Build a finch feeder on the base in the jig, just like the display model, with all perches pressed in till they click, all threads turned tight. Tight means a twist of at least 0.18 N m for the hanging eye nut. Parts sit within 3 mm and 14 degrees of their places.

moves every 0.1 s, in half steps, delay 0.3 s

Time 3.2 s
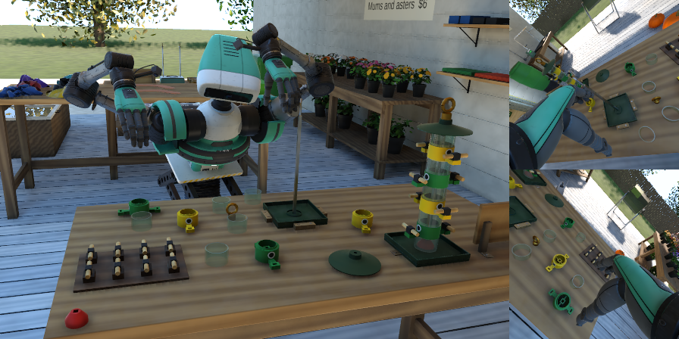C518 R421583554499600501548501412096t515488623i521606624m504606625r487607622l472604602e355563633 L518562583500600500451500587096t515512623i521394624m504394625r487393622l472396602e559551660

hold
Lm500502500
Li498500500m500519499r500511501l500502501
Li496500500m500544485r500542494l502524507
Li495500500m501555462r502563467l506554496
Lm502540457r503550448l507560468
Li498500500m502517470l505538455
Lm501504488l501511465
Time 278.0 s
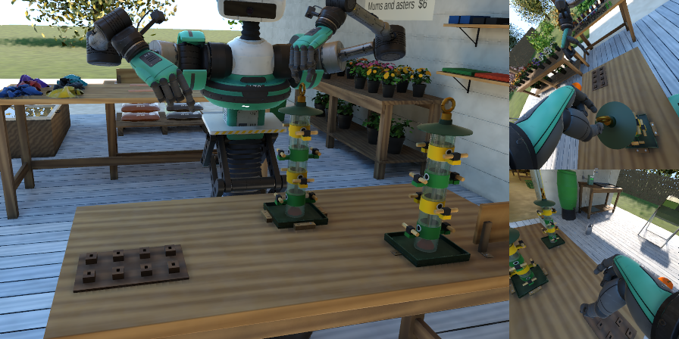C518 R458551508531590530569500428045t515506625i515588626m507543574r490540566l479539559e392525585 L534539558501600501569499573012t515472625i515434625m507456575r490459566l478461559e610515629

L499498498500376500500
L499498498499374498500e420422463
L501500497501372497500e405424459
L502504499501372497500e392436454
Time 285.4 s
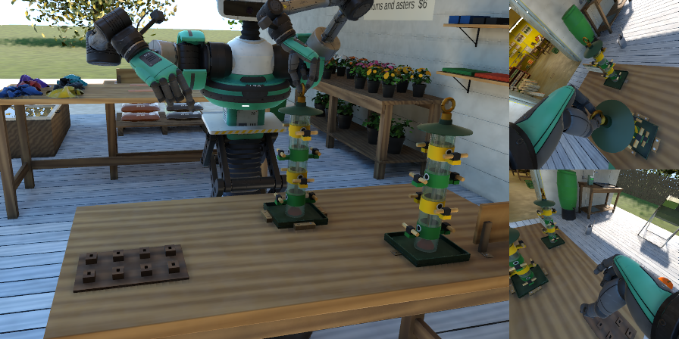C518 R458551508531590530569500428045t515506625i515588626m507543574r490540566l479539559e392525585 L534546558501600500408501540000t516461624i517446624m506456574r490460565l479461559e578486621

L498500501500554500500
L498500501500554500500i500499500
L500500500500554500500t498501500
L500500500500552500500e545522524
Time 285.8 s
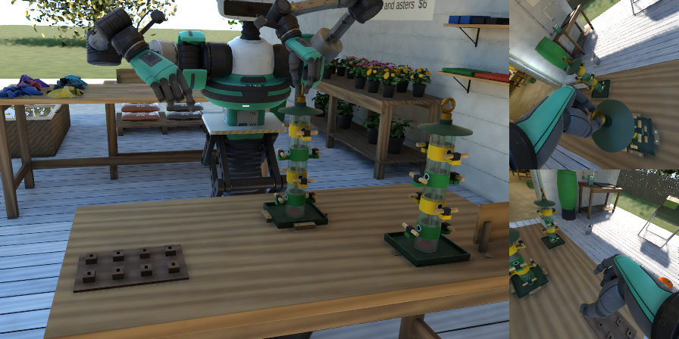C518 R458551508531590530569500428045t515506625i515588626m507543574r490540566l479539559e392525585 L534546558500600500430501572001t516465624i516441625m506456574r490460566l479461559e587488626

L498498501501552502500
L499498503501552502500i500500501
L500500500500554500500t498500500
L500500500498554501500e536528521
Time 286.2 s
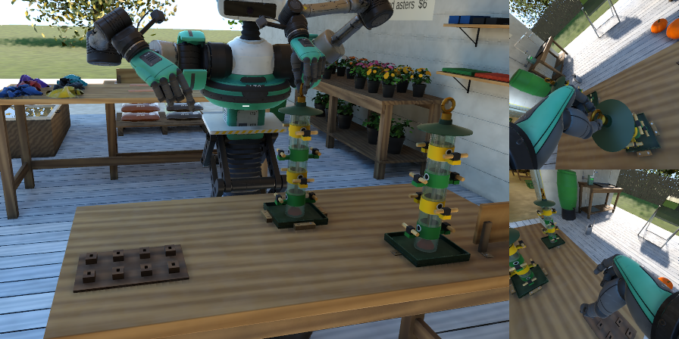C518 R458551508531590530569500428045t515506625i515588626m507543574r490540566l479539559e392525585 L534546558501600500462501592002t516465624i516441625m506456574r490460566l479461559e596492630

L500500500500554500500i500502499
L501498502500554500500
L500500500501554502500t498499500i500502499
L500500500501554502500
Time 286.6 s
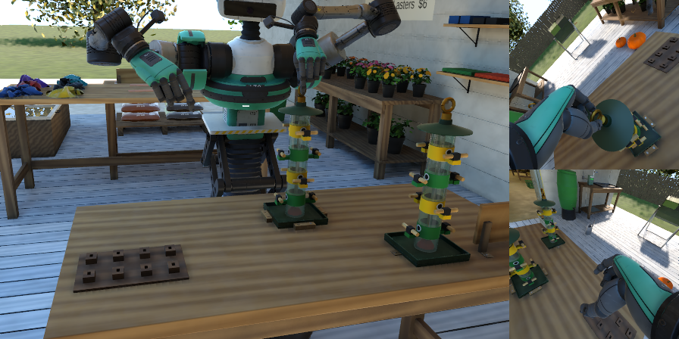C518 R458551508531590530569500428045t515506625i515588626m507543574r490540566l479539559e392525585 L534546558500600499499501600003t515466624i516440626m506456574r490460566l479461559e604498634

L500500500500554500500
L498498501498552501500t499499500e513526501
L498498501500552500500i500502499
L501498502500554500500i500502500
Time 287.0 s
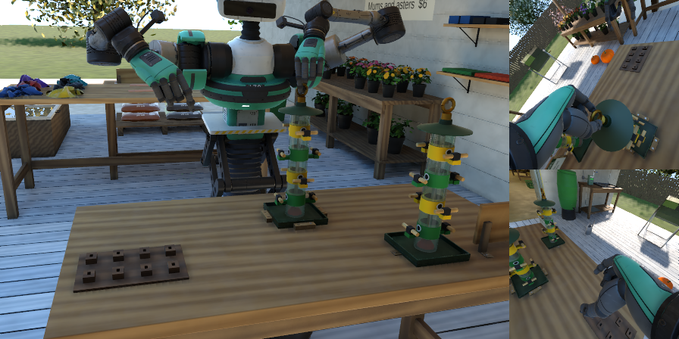C518 R458551508531590530569500428045t515506625i515588626m507543574r490540566l479539559e392525585 L533546558500600500533500595002t514465624i516441626m506456574r490460566l479461559e608504635

L501500502500556500500
L501500502500554500500t500499500
L500500500500554500500i500502499e495518478
L500500500500554500500
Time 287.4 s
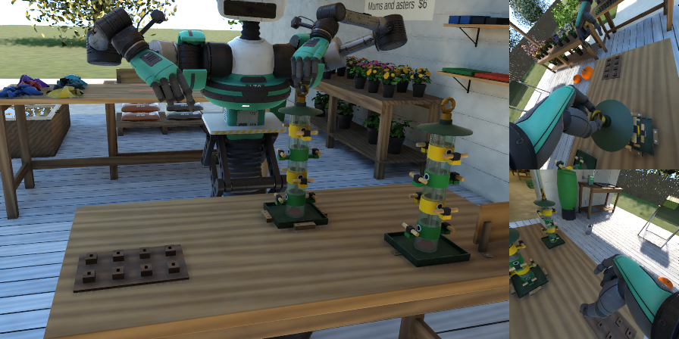C518 R458551508531590530569500428045t515506625i515588626m507543574r490540566l479539559e392525585 L533546558500600500569500573001t515465625i516441626m506456574r490460566l479461559e610511633

L500500500500554500500t499498500
L498500501500554500500
L501500502500554500500t498498499
L501498502500554500500e478512464
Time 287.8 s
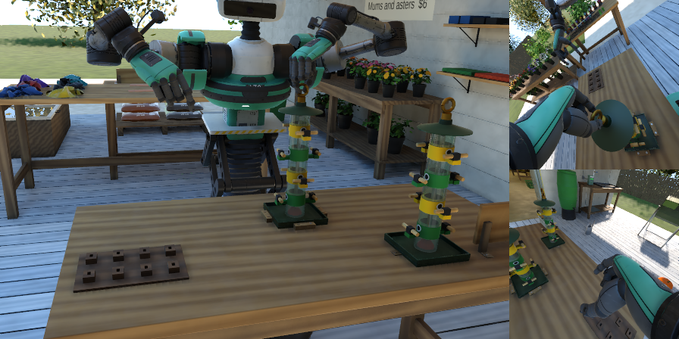C518 R458551508531590530569500428045t515506625i515588626m507543574r490540566l479539559e392525585 L533546558500600499591500542001t516465625i516442626m506456574r490460566l479461559e609515628

L500498500500554500500
L498498501500554500500e470506461
L500498500500554500500
L500498500500554500500t497499499
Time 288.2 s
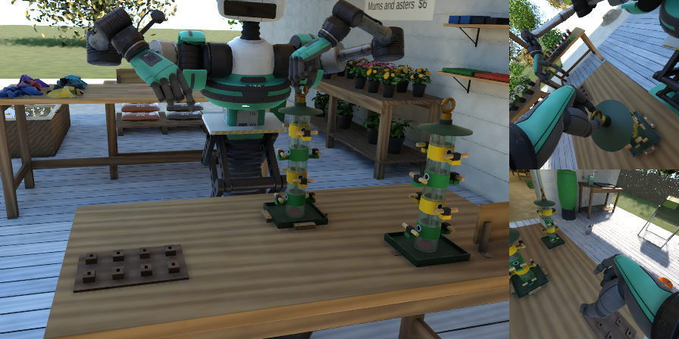C518 R458551508531590530569500428045t515506625i515588626m507543574r490540566l479539559e392525585 L533546559500600500600500505001t516464625i516441626m506456574r490460566l479461559e605519621

L500500500500554500500e461498462
L500500500500552500500i500503499
L500498500499552498500
L500498500499554498500t495499499
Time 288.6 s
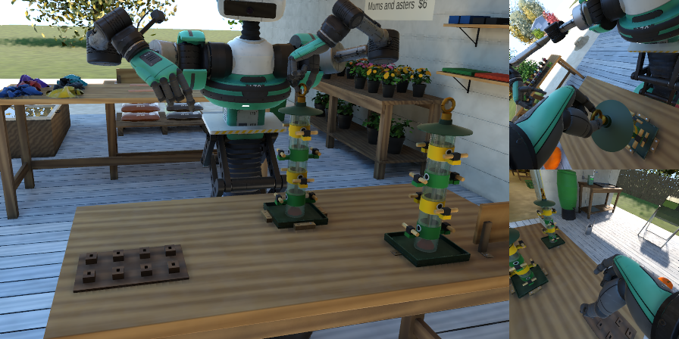C518 R458551508531590530569500428045t515506625i515588626m507543574r490540566l479539559e392525585 L533546559499600500594501467001t516465624i516441626m506456574r490460566l479461559e598520613

L500500500501554497500t495499500
L500498500502550499500e457494473
L500498500500532500500
Lt494499499
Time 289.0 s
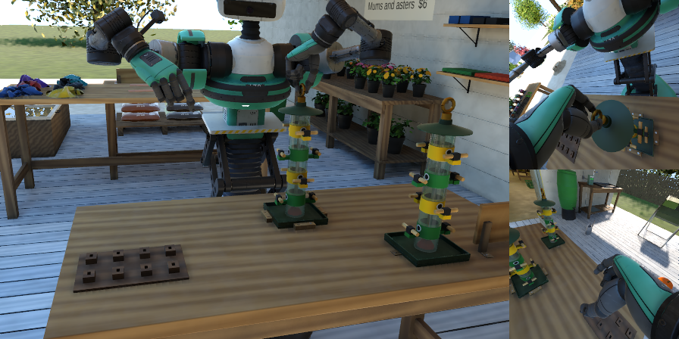C518 R458551508531590530569500428045t515506625i515588626m507543574r490540566l479539559e392525585 L533546559499600500575501434001t517464624i516441625m506456574r490460566l479461559e590520606

hold
Lt493500499
L500500500499498498500t493503499i500501499
L500500500501478497500t493510499i500494499
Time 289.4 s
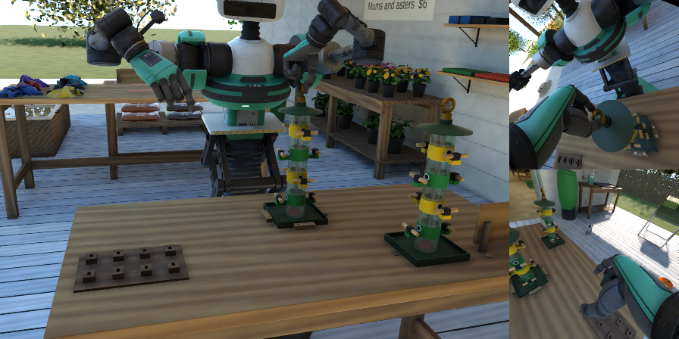C518 R458551508531590530569500428045t515506625i515588626m507543574r490540566l479539559e392525585 L533546559499600500562501421001t517464624i516441626m506456574r490460566l479461559e586519605

L500500500501460497500t492512500i499492500
L500500500500468500500t493512500i499491500
L500498500500478500500t496508500
L500488500500450500500t504500500i500499500e534488528
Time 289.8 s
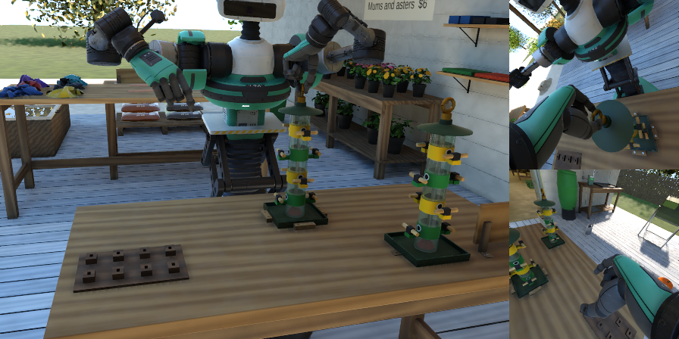C518 R458551508531590530569500428045t515506625i515588626m507543574r490540566l479539559e392525585 L533546559500600500569500428007t514469624i516438625m506456574r490460566l479461559e589520606

L498478501499408498500t505497501e565482559
L501470502500384500500t505496501e573478575
L503472503498378501500i500501500e566476580
L502474499498378501500t502495499i501504499e554466583
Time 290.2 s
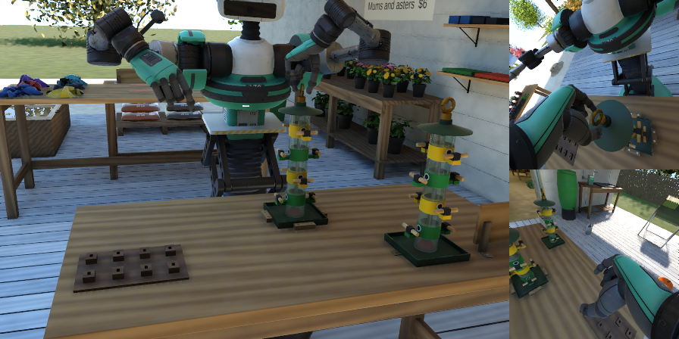C518 R458551508531590530569500428045t515506625i515588626m507543574r490540566l479539559e392525585 L533544558501600501588499453018t511477624i515432625m506456574r490460566l479461559e597517613

L498482501498380501500t502482495i502517495m500500498r500499498l500500498e538460577
L498490501498382501500t501496499i500502500m499500500r499500500l500501500e521452567
L498494501498382501500t501487496i501510497m500500498r500500498l500500499e505444555
L500498500498384501500t499509503i499491503m500500501r500500501l500500501
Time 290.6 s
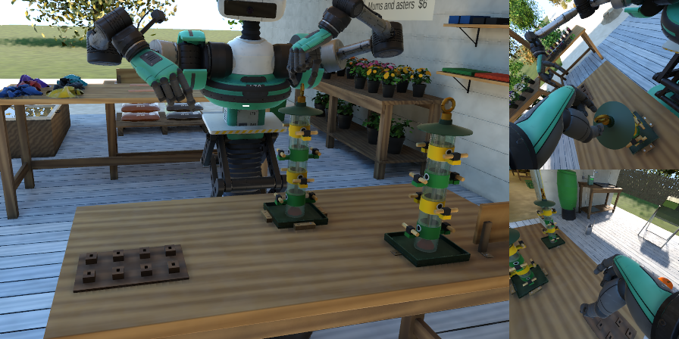C518 R458551508531590530569500428045t515506625i515588626m507543574r490540566l479539559e392525585 L534540558501600501597498526014t515474624i515433625m507456574r490460566l479461559e606513625

L500500500498384501500i499493502
L500500500499382498500e447424499
L501498497499380498500
L501498497499378498500t500501500e409424472
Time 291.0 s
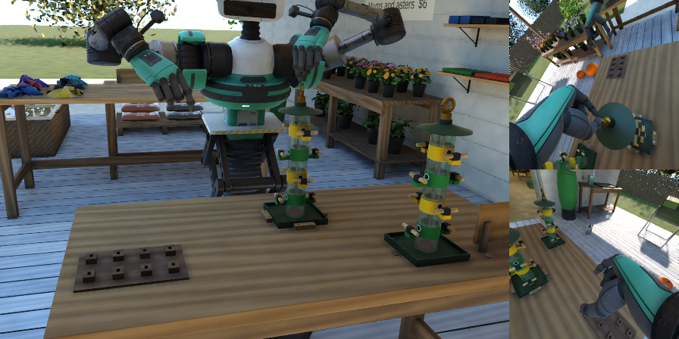C518 R458551508531590530569500428045t515506625i515588626m507543574r490540566l479539559e392525585 L534539559499600501537499593003t515466623i516439624m506456573r490460565l479461559e606500636

L502500499499376498500
L501506502501376497500e390448455
L501512502501380497500
L501510502501418497500
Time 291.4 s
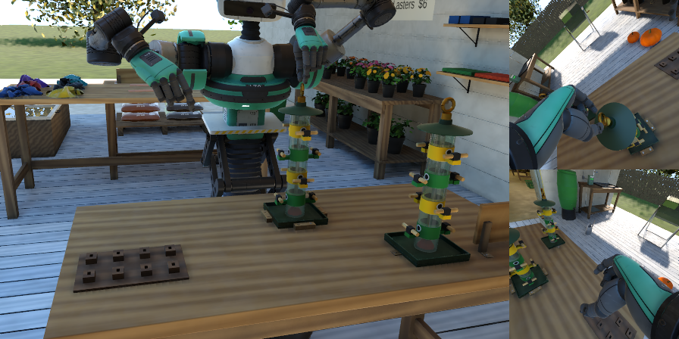C518 R458551508531590530569500428045t515506625i515588626m507543574r490540566l479539559e392525585 L534538558498600500454499589012t515472625i515435625m506456574r490460566l479461559e589485631

L501506502501464497500
L501500502
hold
hold
